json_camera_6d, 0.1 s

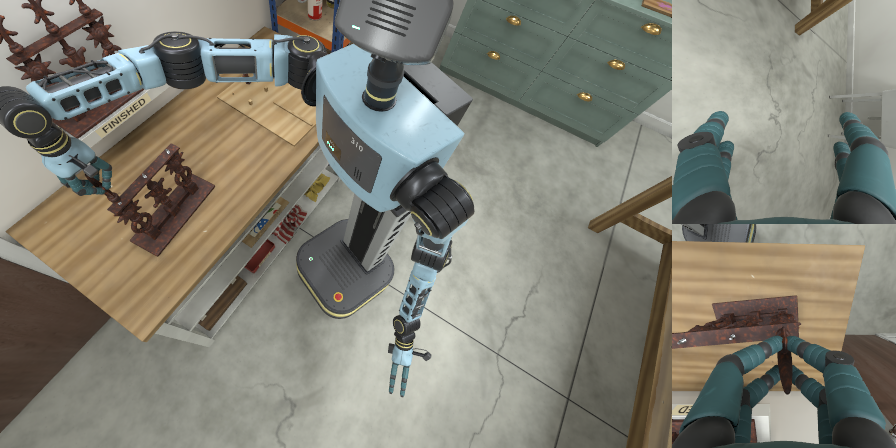R -560 -95 745, -7 44 90, -52 75 -41, 0, tips 19 -7 130, 19 8 131, -19 8 130, -19 -7 131. L 222 531 1107, -3 94 33, -33 30 -89, 112, tips 19 66 131, 19 -66 131, -19 -66 131, -19 66 131. Base. Camera 1827, 7 -43 -90
{"right": {"position": [-0.560, -0.095, 0.745], "rotation": [0.850, 0.497, -0.176, -0.523, 0.750, -0.406], "gripper": 0.000, "thumb": [0.019, -0.007, 0.130], "index": [0.019, 0.008, 0.131], "middle": [-0.019, 0.008, 0.130], "ring": [-0.019, -0.007, 0.131]}, "left": {"position": [0.222, 0.531, 1.107], "rotation": [0.943, 0.137, -0.303, -0.331, 0.299, -0.895], "gripper": 0.112, "thumb": [0.019, 0.066, 0.131], "index": [0.019, -0.066, 0.131], "middle": [-0.019, -0.066, 0.131], "ring": [-0.019, 0.066, 0.131]}, "base": [0.000, 0.000, 0.000]}

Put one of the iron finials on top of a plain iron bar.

{"right": {"position": [-0.559, -0.097, 0.746], "rotation": [0.849, 0.497, -0.176, -0.523, 0.750, -0.406], "gripper": 0.000, "thumb": [0.018, 0.017, 0.116], "index": [0.019, -0.029, 0.102], "middle": [-0.019, -0.028, 0.103], "ring": [-0.019, 0.029, 0.103]}, "left": {"position": [0.222, 0.531, 1.107], "rotation": [0.943, 0.137, -0.303, -0.331, 0.298, -0.895], "gripper": 0.112, "thumb": [0.019, 0.066, 0.131], "index": [0.019, -0.066, 0.131], "middle": [-0.019, -0.066, 0.131], "ring": [-0.019, 0.066, 0.131]}, "base": [0.000, 0.000, 0.000]}
